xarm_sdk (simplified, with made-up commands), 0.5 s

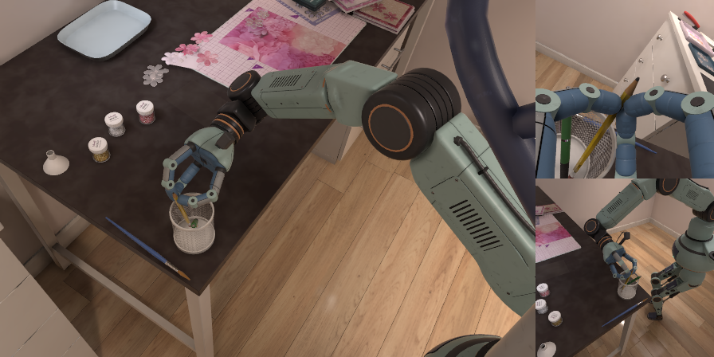R 353 500 1005, -69 69 -24, 71 71 1, 2, tips 0 -12 132, 6 5 133, -6 5 132. Camera -98 486 1685, 56 -19 -81, -22 -97 8
arm.set_servo_cartesian([352.9, 500.4, 1005.0, 177.6, -76.3, 137.4])
arm.set_gripper_position(15)
arm.move_thumb(0.0, -12.3, 132.1)
arm.move_index(6.1, 4.7, 132.5)
arm.move_middle(-6.0, 5.0, 132.4)

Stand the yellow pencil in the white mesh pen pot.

arm.set_servo_cartesian([352.8, 500.2, 1004.9, 178.1, -76.2, 136.9])
arm.set_gripper_position(119)
arm.move_thumb(0.0, -20.4, 133.0)
arm.move_index(17.2, 9.7, 132.5)
arm.move_middle(-17.9, 10.0, 132.2)
